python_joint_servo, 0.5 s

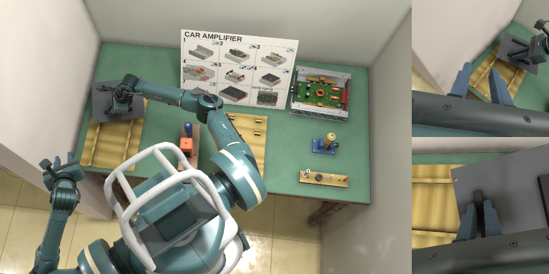R joints 62 19 -67 59 -105 60 -29, 620 -63 91, 24 43 -87, 87 -49 0, 13. L joints 29 39 -26 139 -152 88 36, 463 163 293, 78 -22 -58, -27 -96 1, 30. Torso joints 467. Base. Camera -143 22 1539, 29 -20 -93, -60 -80 -2
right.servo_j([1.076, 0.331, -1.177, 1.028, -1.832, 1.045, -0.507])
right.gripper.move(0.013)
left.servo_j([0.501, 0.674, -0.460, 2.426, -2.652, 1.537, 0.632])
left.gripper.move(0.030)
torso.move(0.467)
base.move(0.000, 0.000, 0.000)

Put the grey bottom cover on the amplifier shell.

right.servo_j([1.131, 0.624, -1.130, 1.548, -1.804, 1.224, -0.249])
right.gripper.move(0.000)
left.servo_j([0.501, 0.674, -0.460, 2.427, -2.653, 1.538, 0.632])
